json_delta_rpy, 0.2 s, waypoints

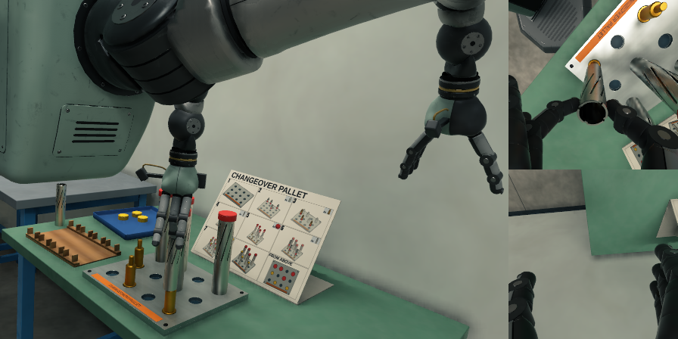R 563 -426 425, 35 0 -94, 1 100 0, 126, tips 0 -75 145, 23 74 147, 0 74 147, -23 74 147. L 358 53 212, -2 -1 -100, 77 63 -2, 25, tips 0 21 144, 23 -87 142, 0 -21 146, -23 -79 144. Base. Camera -223 -625 524, 76 62 -18, 65 -75 12

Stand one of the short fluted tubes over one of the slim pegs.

{"right": {"position": {"x": -0.8, "y": -0.4, "z": 0.2}, "index": {"index_x": 0.0, "index_y": -0.1, "index_z": 0.0}, "middle": {"middle_x": 0.0, "middle_y": -0.1, "middle_z": 0.0}}, "left": {"position": {"x": -0.7, "y": -0.1, "z": -11.1}, "rotation": {"roll": 0.0, "pitch": -0.1, "yaw": 0.0}, "grip": 0.08, "thumb": {"thumb_x": 0.0, "thumb_y": -27.3, "thumb_z": -13.3}, "index": {"index_x": 0.0, "index_y": -2.2, "index_z": -1.5}, "middle": {"middle_x": 0.0, "middle_y": 41.3, "middle_z": -23.8}, "ring": {"ring_x": 0.0, "ring_y": 0.4, "ring_z": 0.2}}, "base": {"forward": 0.0, "left": -0.1, "turn_left": 0.0}}
